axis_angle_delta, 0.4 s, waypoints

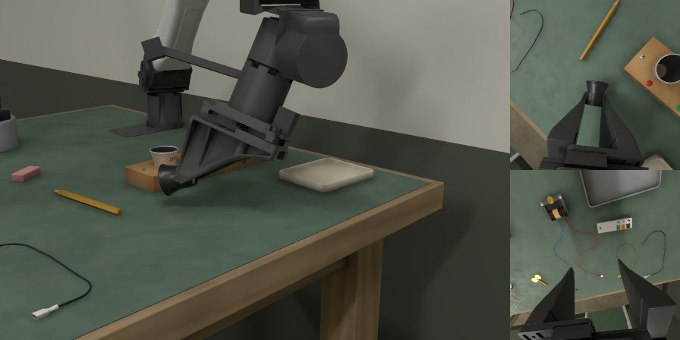R 400 -296 127, 3 1 -100, 2 100 1, 75. L 437 83 41, -15 -39 -91, -55 80 -25, 27. Camera 998 -303 248, -72 63 -29, 66 75 0

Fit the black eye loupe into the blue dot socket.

right position: 0.0 0.0 0.0
left position: -0.2 -0.4 0.0; rotation: 0.12 0.67 0.73 15.5; gripper: 1.7
